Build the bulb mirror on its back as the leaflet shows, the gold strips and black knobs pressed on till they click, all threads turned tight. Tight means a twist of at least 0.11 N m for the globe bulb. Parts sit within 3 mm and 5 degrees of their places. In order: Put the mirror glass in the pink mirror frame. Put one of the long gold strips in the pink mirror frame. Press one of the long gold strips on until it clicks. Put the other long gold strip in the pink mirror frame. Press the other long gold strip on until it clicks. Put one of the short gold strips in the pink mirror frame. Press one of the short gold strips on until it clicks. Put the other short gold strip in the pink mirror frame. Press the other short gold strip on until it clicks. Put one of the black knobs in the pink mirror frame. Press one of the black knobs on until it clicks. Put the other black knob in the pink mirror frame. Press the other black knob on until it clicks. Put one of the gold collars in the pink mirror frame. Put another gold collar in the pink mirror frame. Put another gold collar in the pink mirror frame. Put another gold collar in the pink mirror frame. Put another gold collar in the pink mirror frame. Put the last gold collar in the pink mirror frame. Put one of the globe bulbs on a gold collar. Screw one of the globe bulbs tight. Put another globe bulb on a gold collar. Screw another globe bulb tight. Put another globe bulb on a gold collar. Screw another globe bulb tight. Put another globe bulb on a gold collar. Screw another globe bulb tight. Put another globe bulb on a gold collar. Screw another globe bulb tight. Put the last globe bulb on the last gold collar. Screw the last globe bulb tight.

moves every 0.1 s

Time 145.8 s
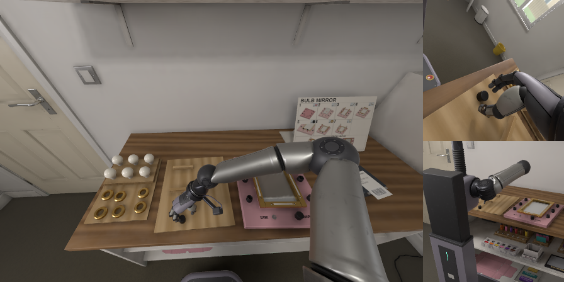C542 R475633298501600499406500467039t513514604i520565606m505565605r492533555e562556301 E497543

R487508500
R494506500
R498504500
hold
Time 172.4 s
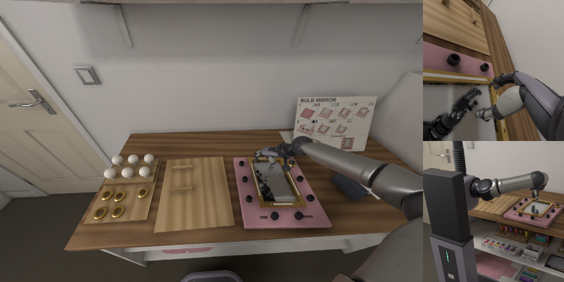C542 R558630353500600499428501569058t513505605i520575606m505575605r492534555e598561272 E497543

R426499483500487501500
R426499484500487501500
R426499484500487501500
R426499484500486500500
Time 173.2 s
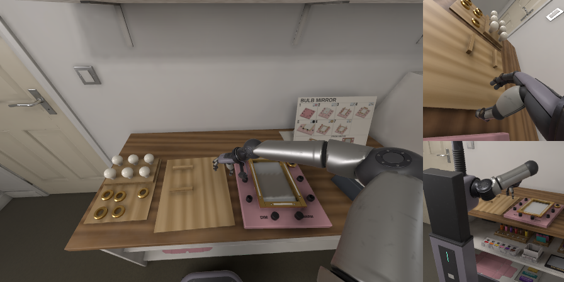C542 R510630343500600499411500545058t513505605i520575606m505575605r492534555e581552288 E497543

R427499484500487501500e456494527
R426499483500487500500e453497526
R426500484500486500500e451499524
R426500483501486500500e449503522
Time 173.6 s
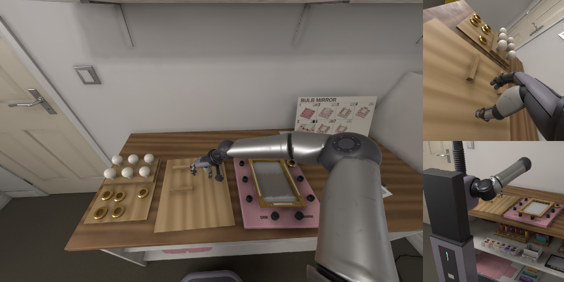C542 R487630338500600499405501531058t513505605i520575606m505575605r492534555e566551297 E497543

R426499483501486501500
R426499483500487501500
R426499484500487501500
R426500483500487500500
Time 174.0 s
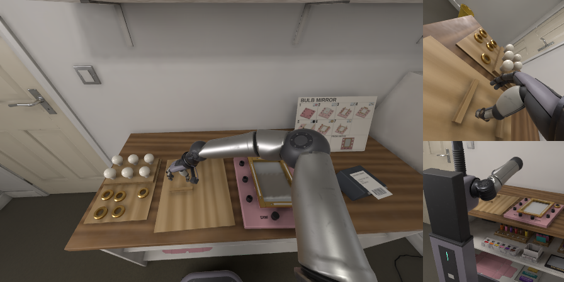C542 R463630333500600499401500516058t513505605i520575606m505575605r492534555e549553303 E497543

R426500483500487501500
R426499483500487501500
R427499483500487501500
R432502484501488501500
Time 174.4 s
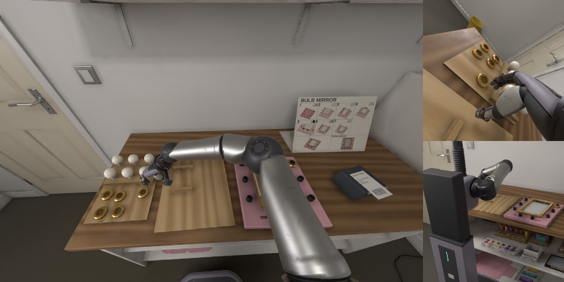C542 R439630328500600499400500501058t513505605i520575606m505575605r492534555e529560305 E497543

R442508486501489500500
R457514490501492500500
R475517494
R489516497500498501500
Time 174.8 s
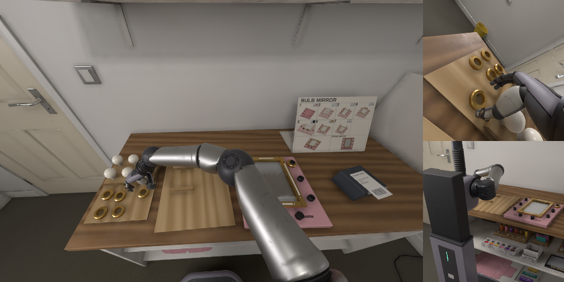C542 R426634325500600500400500492058t513505605i520575606m505575605r492534555e515568302 E497543

R497512499
R500508499
hold
hold
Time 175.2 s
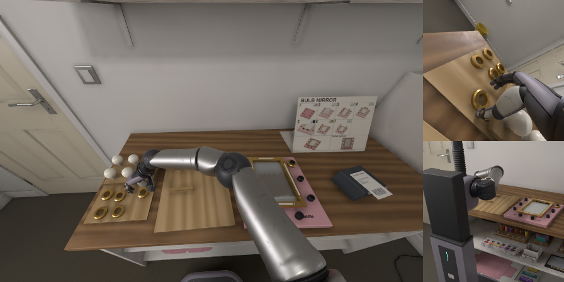C542 R425637325499600500400499492058t513505605i520575606m505575605r492534555e513571302 E497543

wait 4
R501500500
hold
hold
hold
R500505499
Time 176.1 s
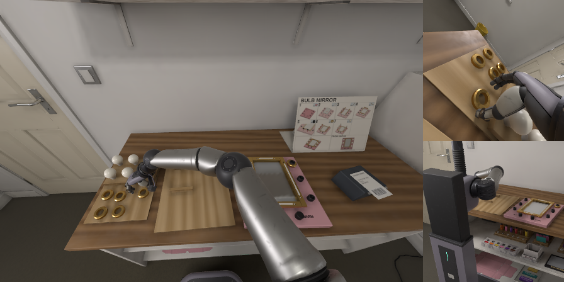C542 R426637325499600500400499492058t513505605i520575606m505575605r492534555e514571302 E497543

R500511499e500509500
R500514499501500499500e499512500
R500513500t500502500i500497500m500496500e497511500
R500509500t500503500i500491500m500495500
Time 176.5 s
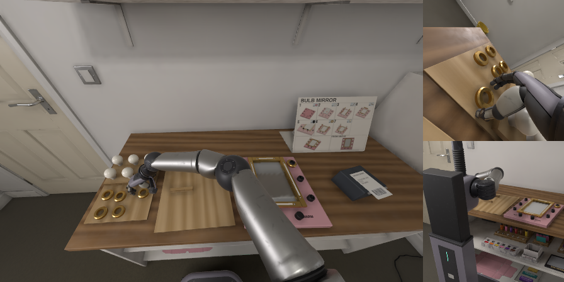C542 R426641325500600500400500492057t513505605i520574606m505575605r492534555e513574302 E497543

R500505499t500503500i500497500m500495500
R500502499t500503500i500496500m500495500
Rt500503500i500497500m500495500
Rt500503500
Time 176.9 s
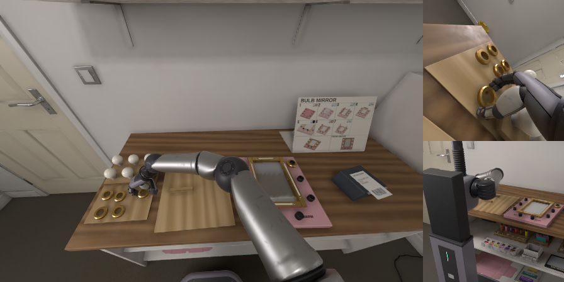C542 R426643325500600500400500492047t513508605i520568606m505568605r492534555e513575302 E497543

Rt500503500
R500496500t500504499i499497499m500497499
R500492500t501518497i499490498m500491498r500500498
R500487500t502531491i498483496m500484495
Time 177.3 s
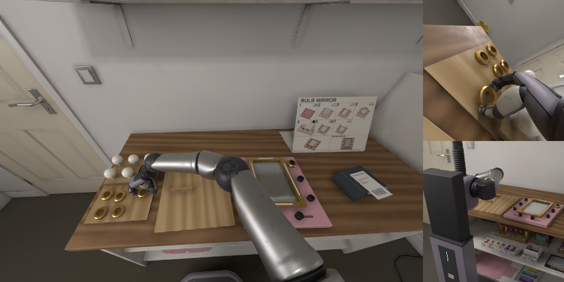C542 R426642325500600500400500492039t513512604i520564605m505564605r492534554e513574302 E497543

R500484499t502529493i499485497m500486496r500500497
R500485499t501521496i499488498m500489497
R500488499t501515498i499491499m500491498r500500498
R500492499t501507500i499496500m500495500r500500498
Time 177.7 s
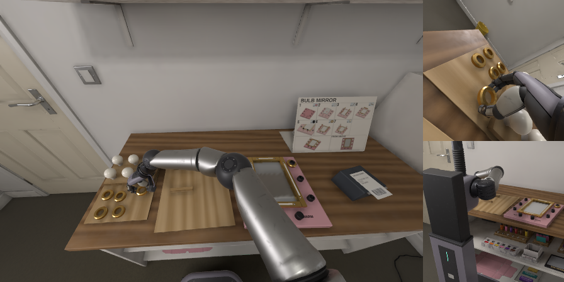C542 R426637325500600500400500492039t513512604i520563605m505564605r492534552e514571302 E497543

Rt501505500i500497500m500496500r500500498
R500498499t501505500i500498500m500497500r500500498
Rt500505499m500498499r500501499
hold
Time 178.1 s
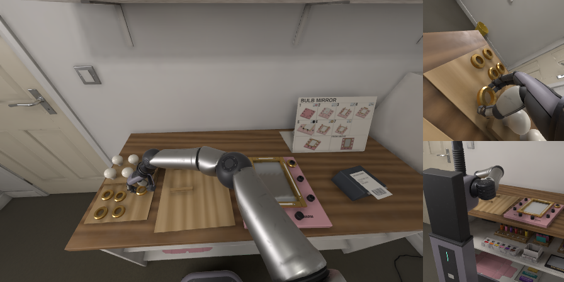C542 R426637325500600500400500492041t513511605i520564605m505564605r492534550e514571302 E497543

Rt500504500i500498500r500501501
R504494500t500503500i500499500m500498500r500500502
R510483500
R524477501t500503500r500499502
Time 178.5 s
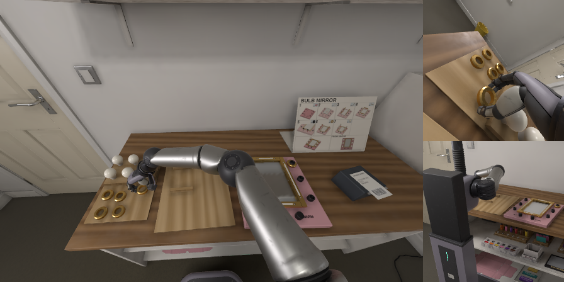C542 R427634325500600500400500492041t513510605i520564606m505564606r492535551e515569303 E497543

R543480503500501500500
R559487504500502500500t500502500r500500502
R568492505m500499500
R571493505499502500500r500500501e567486502
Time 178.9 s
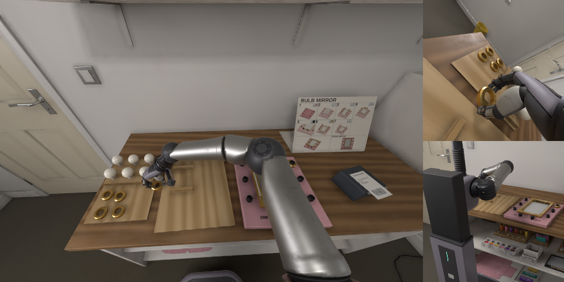C542 R446630327500600501400500494042t513510605i520564606m505564606r492534553e531561305 E497543

R572494505499502500500e567491498
R572494504499502500500e567493493
R572495504500502499500e565495488
R572495504500503499500r500500501
